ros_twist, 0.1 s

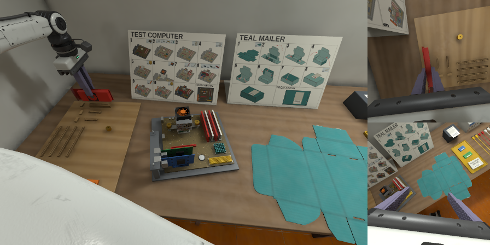R 369 -219 389, 42 3 -91, -34 -92 -19, 128. L 471 612 99, 0 0 -100, -93 -37 0, 17. Base. Camera 141 31 528, 59 26 -77, 40 -92 0

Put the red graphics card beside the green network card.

right_twist: {linear: {x: 0.000, y: 0.000, z: 0.000}, angular: {x: 0.00, y: 0.00, z: 0.00}}
right_gripper: {position: 0.128}
left_twist: {linear: {x: 0.050, y: -0.111, z: 0.077}, angular: {x: 0.00, y: 0.01, z: -0.27}}
left_gripper: {position: 0.000}
cmd_vel: {linear: {x: 0.000, y: 0.000}, angular: {z: 0.00}}
